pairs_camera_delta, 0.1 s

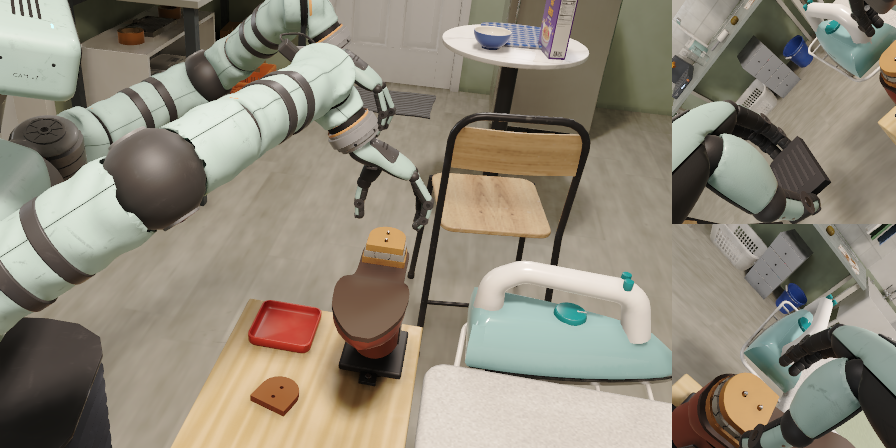R 70 -12 917, -5 86 50, 98 14 -15, 65, tips 13 0 105, 18 78 106, 4 78 105. L 35 -148 1045, -5 86 50, -98 -14 15, 43, tips 13 -11 104, 17 -66 105, 3 -66 105. Base. Camera 673, 5 -86 -50

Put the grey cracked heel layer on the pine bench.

R: position x=+0 y=+5 z=+2 grip=-4 thumb thumb_x=+0 thumb_y=+3 thumb_z=+0 index index_x=+0 index_y=-2 index_z=+0 middle middle_x=+0 middle_y=-2 middle_z=+0 | L: position x=+0 y=+0 z=+0 grip=-16 thumb thumb_x=+1 thumb_y=-19 thumb_z=-3 index index_x=+0 index_y=+11 index_z=-2 middle middle_x=+0 middle_y=+7 middle_z=-2 | base forward=+0 left=+0 turn_left=+0.0
